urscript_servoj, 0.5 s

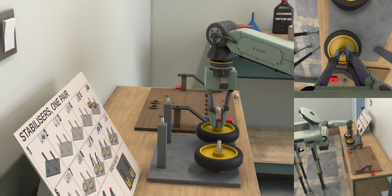R joints -81 104 70 117 68 101 -130, 601 129 92, 0 0 -100, 100 -1 0, 16. Torso joints 580. Base. Camera 785 1391 551, 2 -95 -30, -100 -2 0
servoj([-1.4062, 1.8219, 1.2224, 2.0456, 1.1833, 1.7549, -2.2770])
rq_move(220)
set_torso([0.580])
set_base([0.000, 0.000, 0.0000])

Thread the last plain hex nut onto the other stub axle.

servoj([-1.4106, 1.8198, 1.2260, 2.0520, 1.1881, 1.7461, -1.1508])
rq_move(237)
